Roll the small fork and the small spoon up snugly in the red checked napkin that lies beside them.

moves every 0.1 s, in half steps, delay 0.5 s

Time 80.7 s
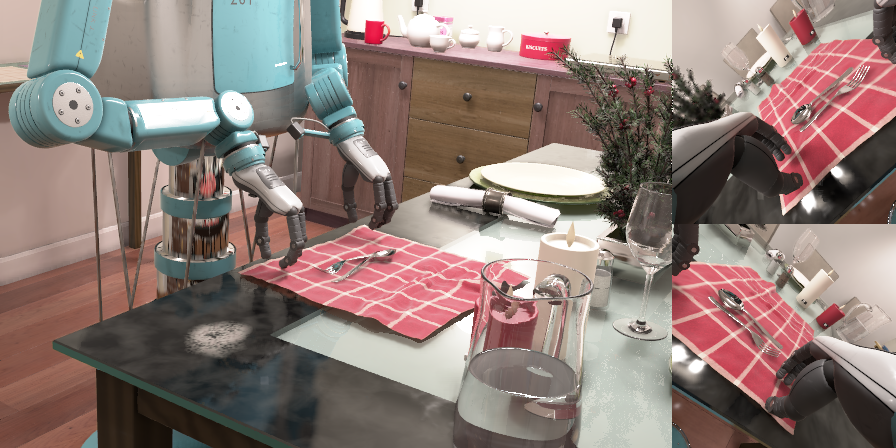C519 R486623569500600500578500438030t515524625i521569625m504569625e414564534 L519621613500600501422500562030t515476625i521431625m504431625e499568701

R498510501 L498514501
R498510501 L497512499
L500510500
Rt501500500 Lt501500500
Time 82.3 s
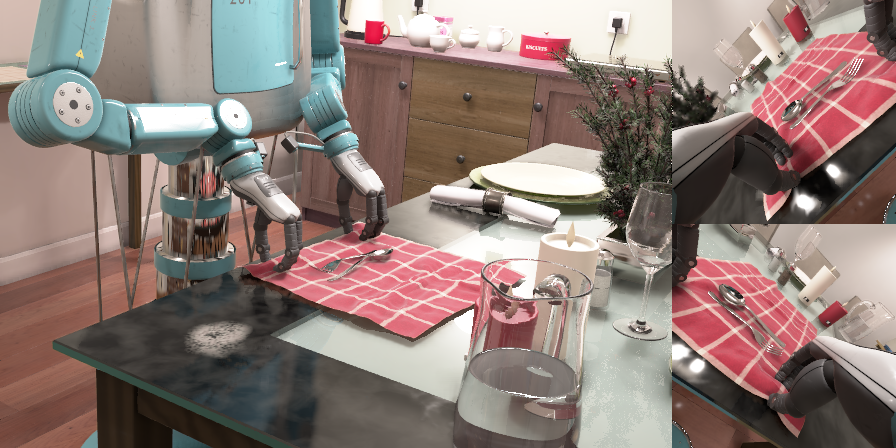C519 R485625570500600501578500438016t514530624i521561625m504560625e414564534 L518626612500600500422500562017t514471625i521438625m504440625e499569701

Rt500506500i500495500m500495500 L503510501t501493499i500504500m500505500
Rt500506500i500495500m500495500 Lt501493499i500504500m500505499
Rt500506500i500495500 Li500505500m500504500
Ri500494499 Lt501495500i500505500
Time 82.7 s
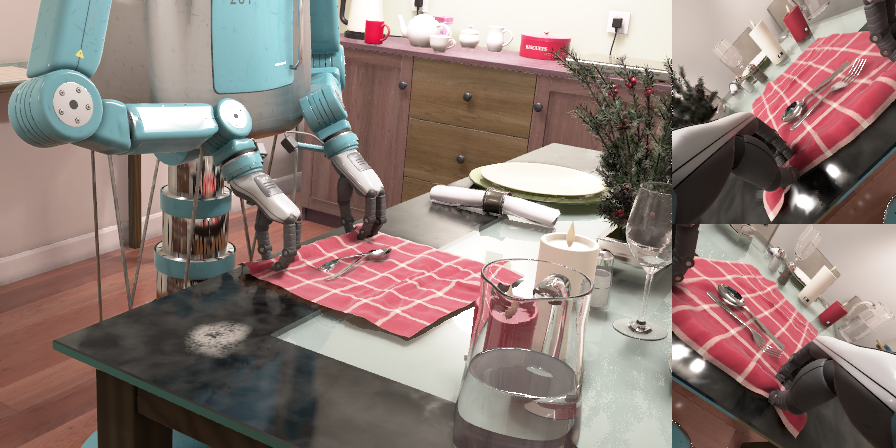C519 R485625570500600501578500438006t515534625i521556625m504554625e414564534 L518625612500600500422500562008t514467625i521443625m505446625e498569701

Rt501507498i500496499m501497499 Li500505499
Rt501512496i499493498m501496498 Lt501495499i500503499m500502499
Rt502516494i499491496m501494497 Lt501490497i500506498m500504498
Rt501516495 Lt501486495i499508497m500505497
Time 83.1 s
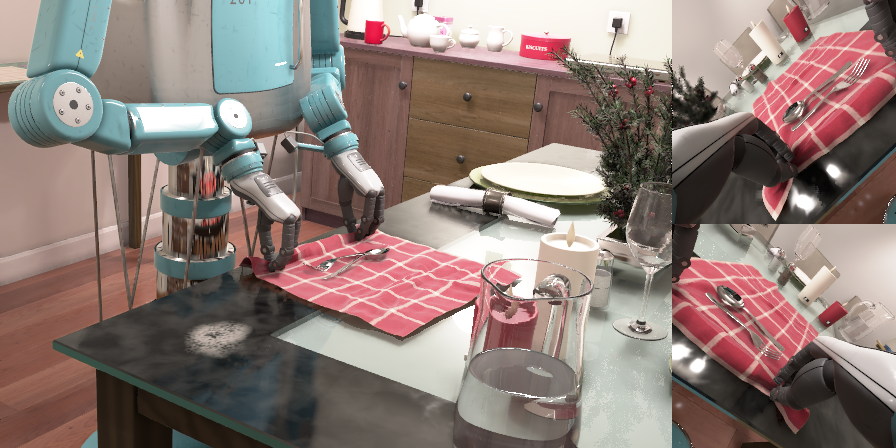C519 R485625570500600501578500438000t515538625i521552626m504549626e414564534 L518625612500600500422500562000t515462625i521447625m504451625e498569700

Lt501485495i499508497
Ri499491497
hold
R499512498
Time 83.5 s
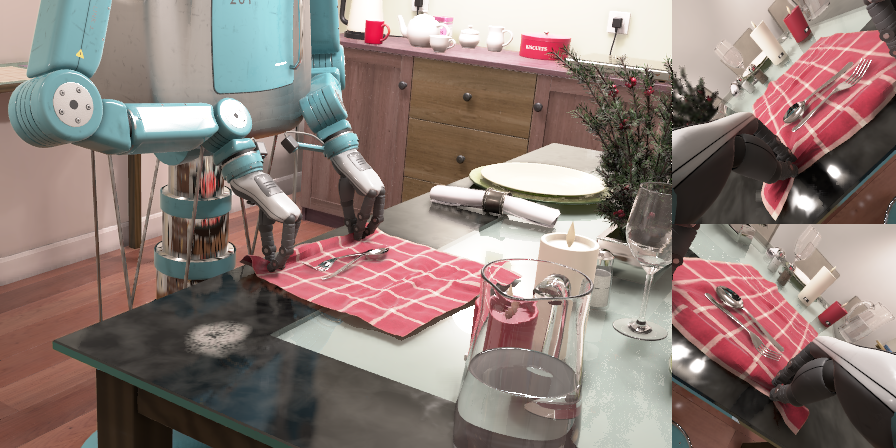C519 R485625570500600500578500438000t515538626i521551626m504548626e414564534 L518625612500600500422500562000t515462625i521450626m504452626e498569700

hold
R500512500 L501510502
hold
L500510500
